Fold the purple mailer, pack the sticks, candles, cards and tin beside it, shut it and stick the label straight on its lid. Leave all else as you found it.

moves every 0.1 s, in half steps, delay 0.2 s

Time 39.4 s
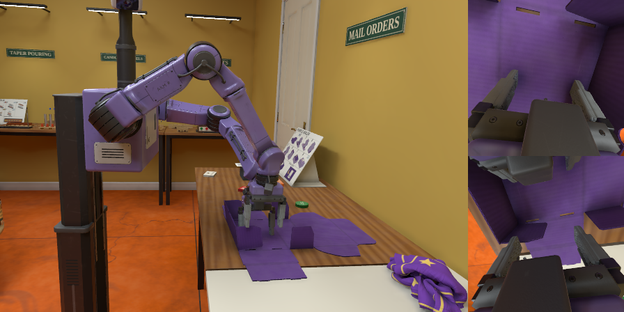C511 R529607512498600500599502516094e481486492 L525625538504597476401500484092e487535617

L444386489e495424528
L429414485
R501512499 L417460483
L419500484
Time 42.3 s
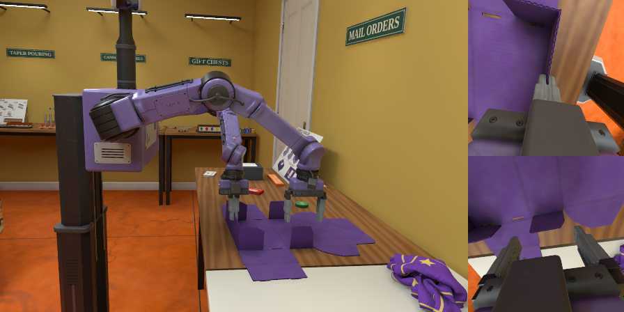C511 R559602515499600500599501516094e491505495 L505611534504597475402500483002e487520620

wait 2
R506504500
R507506498
R507506498500500500500
hold
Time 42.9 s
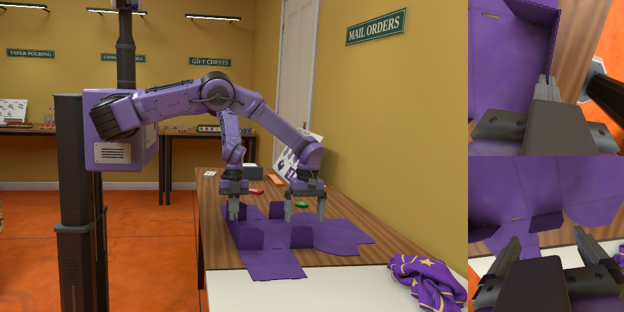C511 R559602516500600500599500516094e491505495 L505611534504597475402500483002e487520620

hold
hold
R504540501
R504574504500498500500
R502590504
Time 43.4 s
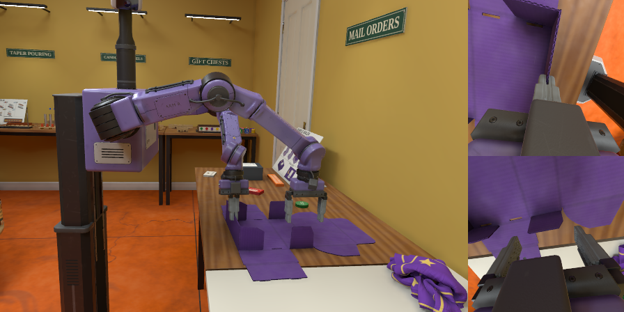C511 R560603516500600500599500516094e491506495 L505611534504597475402500483002e487520620

R500574500
R491544497
R481520494
R476498494
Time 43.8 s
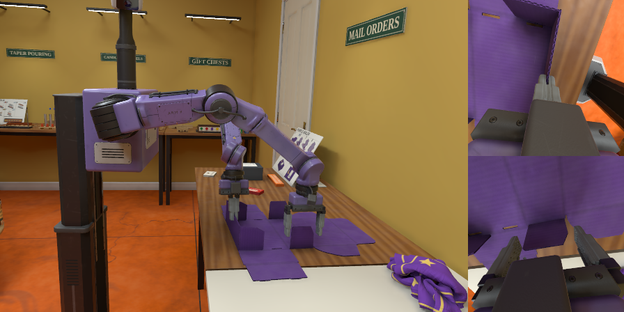C511 R560615516500600500598500517094e493514496 L505611534504597475402500483002e487520620

R474486492
R469478493
R460472493
R449468490
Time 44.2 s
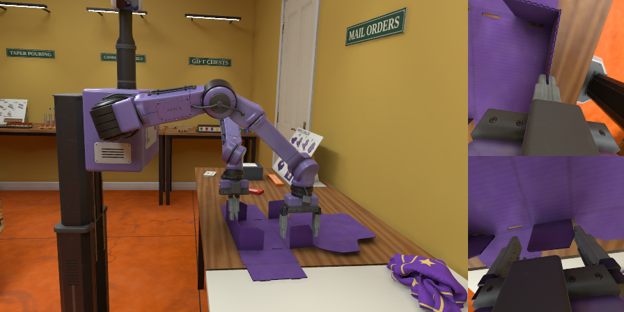C511 R556614516502600500599498517094e492510496 L505611534504597475402500483002e487520620

R442466489
R432474488
R426482488
R425494487
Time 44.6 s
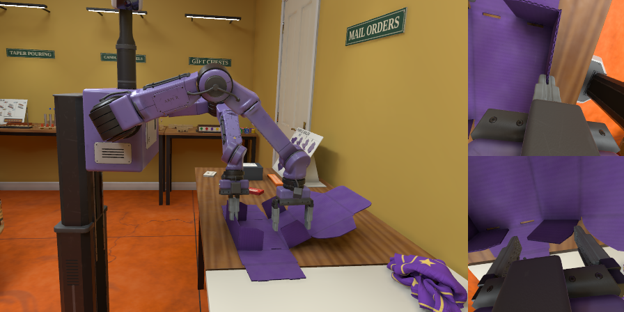C511 R549608515503600500599497517094e489500494 L505611534503597475401499483002e487520620

R426506486e477460501
R436514487
R447522489499498507492
R460524493
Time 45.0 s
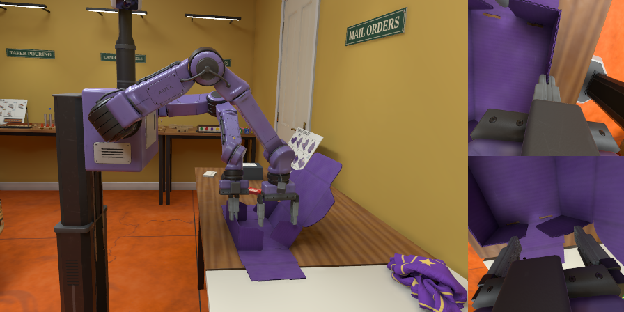C511 R537605513503600500598496517094e484489493 L505611534504597475401500483002e487520620

R469524495499500507494
R481522496499500507500
R490520499499500507486
hold
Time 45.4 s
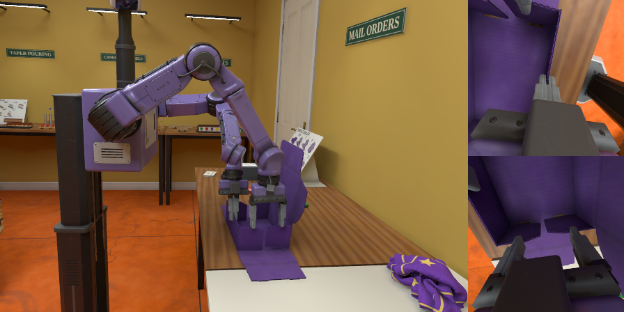C511 R530607512503600500598497517080e482486493 L505611534504597475401500483002e487520620

R503516500
hold
hold
R503518503 L503510500503500500517
R504520504 L502496504
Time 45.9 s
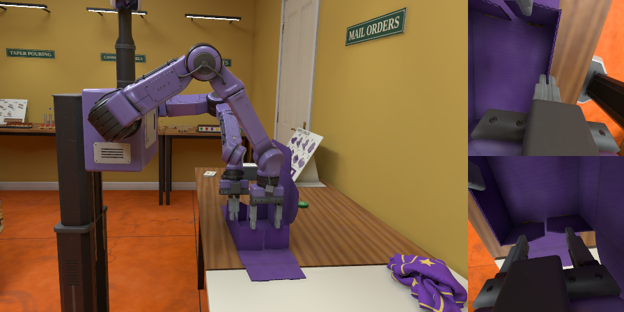C511 R529607512500600500598500517066e482487494 L505611534504597475401500483002e487520620

L497460530503498500500e493470531
R503520506 L495420564503490503494
L495426611509468505500
L498456643515446511495e462428590
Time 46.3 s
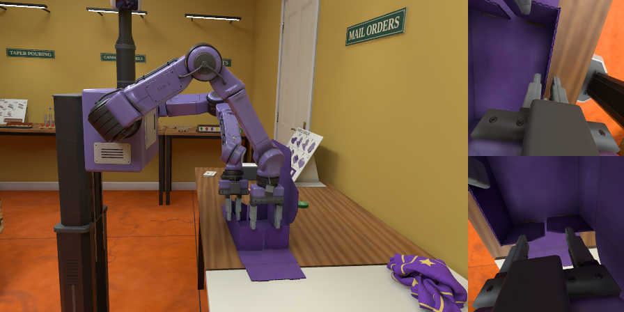C511 R529608512500600500598500517066e482487494 L504610535504597476401500483019e486519621

L500488664520430513500e458442589
L500500673520424516500e453454585
L499506674520422516500e449458581
L500512673520420516493e447466577
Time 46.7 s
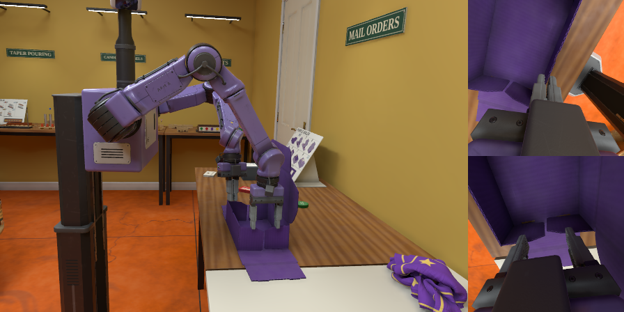C511 R529608512500600499598500517066e482487494 L504600555506598483409498459007e481507636

L504524665517420514500e451478567
L512538654515418511500e458494559
L519552644510418507500e465510555
L524564635507416504500e473518546
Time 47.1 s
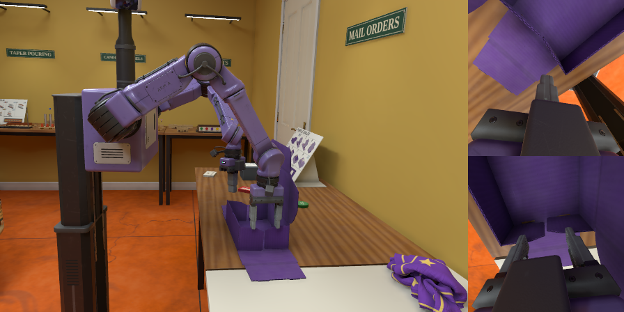C511 R529608512500600499598500517066e482487494 L503601584502600496436498423000e472501650

L526570631506416503500e479524540
L527570626507418501500e483526533
L525560608506430500500
L520548584504446498500
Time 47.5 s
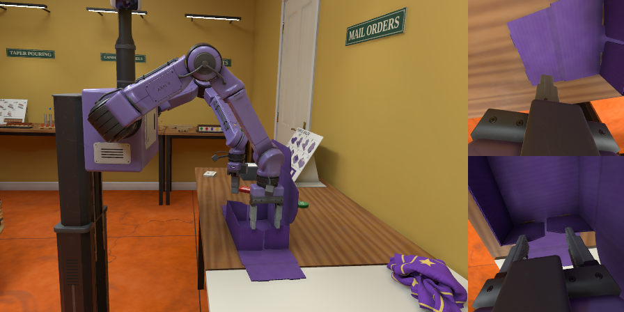C511 R529608512500600499598500517066e482486494 L506611607500600501480500402000e467503659

L513530550503468500500
hold
hold
hold
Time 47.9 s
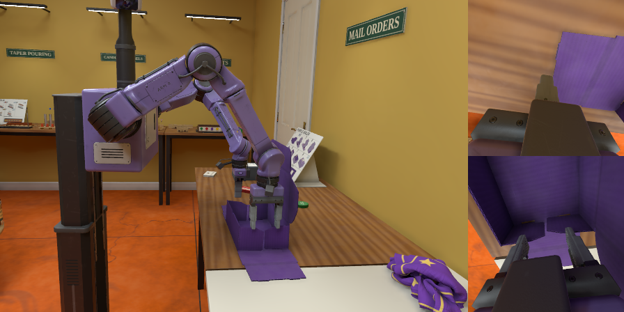C511 R529608512500600499598500517066e482487494 L510619623500600503515503401000e465507662

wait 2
L506504500
L507504501
hold
L507504501
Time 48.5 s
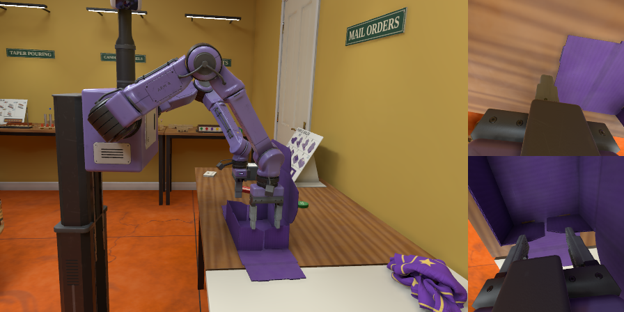C511 R529608512500600499598500517066e482487494 L510619623500600503516503401000e465507662

hold
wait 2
L504524496
L505542491
L505550489
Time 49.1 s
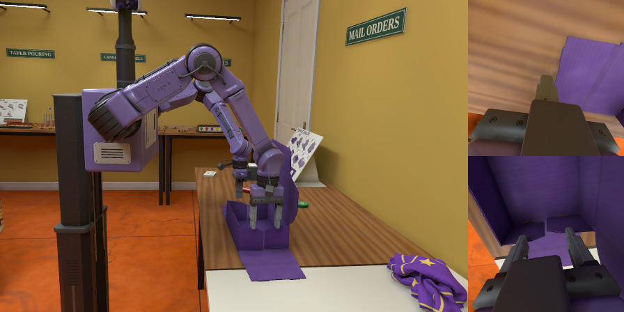C511 R529608512500600499598500518066e482487494 L510620623500600503516503401000e466507662

L507542490
L505528491
L505516491e507512496
L505508489
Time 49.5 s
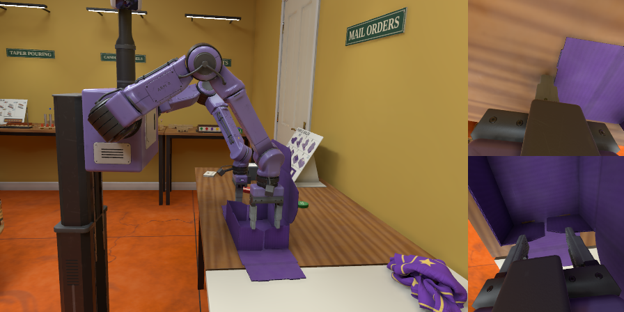C511 R529608512500600499598500518066e482486494 L510626622499600503516503401000e469510659

L507508484
L505498486492500500500
L505486486483498498500
L507462487474498495500
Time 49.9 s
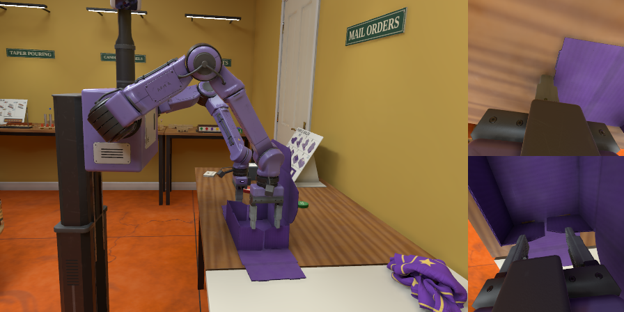C511 R529607512500600499598500518066e482487494 L511627621500600504516504401000e470511658

L508436480472500495500
L512414467472500495500e444482549
L513402454476500497500e453480536
L516398439481500496500e468472517
